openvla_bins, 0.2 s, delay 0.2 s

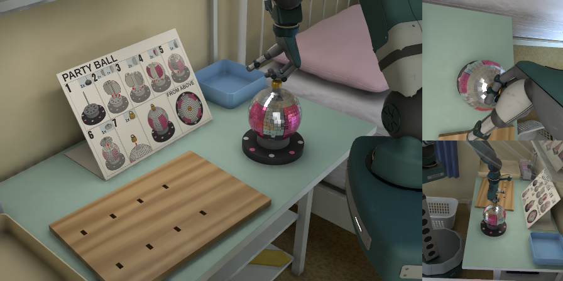R 151 -162 1364, -59 70 40, 80 46 38, 33, tips 15 -13 123, 20 39 111, 3 31 93. Base. Camera 833, -1 -84 -55

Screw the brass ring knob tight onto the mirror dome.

133 125 132 129 198 174 107 128 128 128 128 128 128 127 132 132 128 128 128
